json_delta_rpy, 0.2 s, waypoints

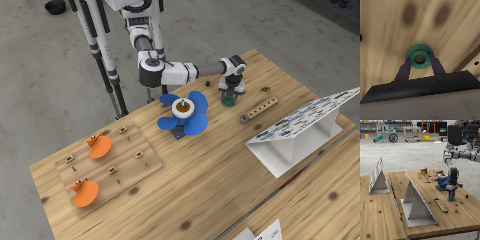R 669 213 17, 0 1 -100, 77 64 1, 48. Base. Camera 1177 -411 952, -48 32 -82, 57 82 -1

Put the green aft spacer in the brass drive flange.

{"arm": {"position": {"x": 0.0, "y": -0.1, "z": -0.1}, "rotation": {"roll": -0.4, "pitch": -0.1, "yaw": 0.5}, "grip": 0.34}, "base": {"forward": 0.3, "left": -0.1, "turn_left": 0.0}}
